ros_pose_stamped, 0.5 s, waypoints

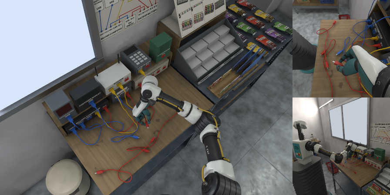R 368 -443 929, -52 18 -84, 73 60 -32, 2, tips 17 34 124, 16 57 125, 7 45 63, -10 43 56, -22 42 51. Base. Camera 248 -2 1967, 14 -49 -86, -93 -36 5
pose: {position: {x: 0.3683, y: -0.4430, z: 0.9292}, orientation: {x: -0.445, y: -0.849, z: 0.043, w: 0.281}}
gripper: {position: 0.0020}
thumb: {thumb_x: 0.0168, thumb_y: 0.0337, thumb_z: 0.1240}
index: {index_x: 0.0165, index_y: 0.0567, index_z: 0.1254}
middle: {middle_x: 0.0067, middle_y: 0.0447, middle_z: 0.0628}
ring: {ring_x: -0.0100, ring_y: 0.0430, ring_z: 0.0560}
little: {little_x: -0.0217, little_y: 0.0416, little_z: 0.0508}
base: {forward: 0.0000, left: 0.0000, turn_left: 0.000}

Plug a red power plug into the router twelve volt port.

pose: {position: {x: 0.3740, y: -0.4624, z: 0.9861}, orientation: {x: -0.595, y: -0.734, z: 0.054, w: 0.322}}
gripper: {position: 0.0004}
thumb: {thumb_x: 0.0182, thumb_y: 0.0450, thumb_z: 0.1204}
index: {index_x: 0.0181, index_y: 0.0458, index_z: 0.1214}
middle: {middle_x: 0.0067, middle_y: 0.0447, middle_z: 0.0627}
ring: {ring_x: -0.0101, ring_y: 0.0432, ring_z: 0.0558}
little: {little_x: -0.0210, little_y: 0.0408, little_z: 0.0515}
